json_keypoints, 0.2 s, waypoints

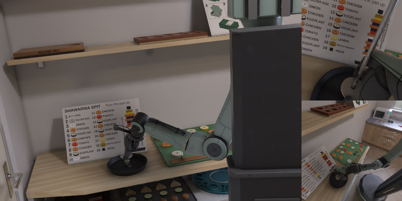R 359 569 943, -4 35 -93, 100 10 0, 32, tips 21 21 132, 21 91 132, 8 55 76, -13 51 67. Base. Camera -1034 226 1617, 95 13 -28, 11 -99 -9
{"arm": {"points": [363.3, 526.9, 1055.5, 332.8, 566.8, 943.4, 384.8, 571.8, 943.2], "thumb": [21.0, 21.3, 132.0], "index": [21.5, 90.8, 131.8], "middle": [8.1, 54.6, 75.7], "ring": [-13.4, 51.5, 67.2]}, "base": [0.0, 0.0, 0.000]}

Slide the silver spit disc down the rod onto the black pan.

{"arm": {"points": [363.0, 526.7, 1034.2, 340.5, 567.7, 922.2, 377.2, 571.2, 922.1], "thumb": [22.0, 28.3, 130.0], "index": [22.5, 84.8, 130.8], "middle": [8.2, 53.8, 76.4], "ring": [-13.3, 50.6, 67.8]}, "base": [-0.2, 0.0, 0.000]}
